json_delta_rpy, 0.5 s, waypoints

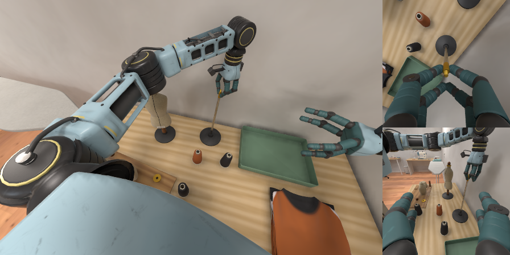R 462 -164 424, -7 97 -22, 100 8 3, 112, tips 19 -66 131, 19 66 131, -19 66 131, -19 -66 131. L 584 125 364, 0 1 -100, 66 75 0, 6, tips 19 11 130, 19 -11 131, -19 -5 130, -19 5 130. Base. Head 29 54. Camera 119 34 731, 51 28 -81, 48 -88 0

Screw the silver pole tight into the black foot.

{"right": {"position": {"x": -0.1, "y": -0.2, "z": 0.1}, "rotation": {"roll": 0.0, "pitch": -0.1, "yaw": 0.0}}, "left": {"position": {"x": -21.3, "y": -6.1, "z": 0.4}, "rotation": {"roll": 0.0, "pitch": 0.0, "yaw": -68.5}, "grip": 0.00, "thumb": {"thumb_x": -0.1, "thumb_y": -15.2, "thumb_z": -7.4}, "index": {"index_x": 0.0, "index_y": 24.2, "index_z": -12.8}, "middle": {"middle_x": 0.0, "middle_y": 20.1, "middle_z": -12.3}, "ring": {"ring_x": 0.0, "ring_y": -20.1, "ring_z": -12.3}}, "base": {"forward": -0.3, "left": 0.1, "turn_left": 0.0}, "head": {"pan": 0.1, "tilt": 0.0}}
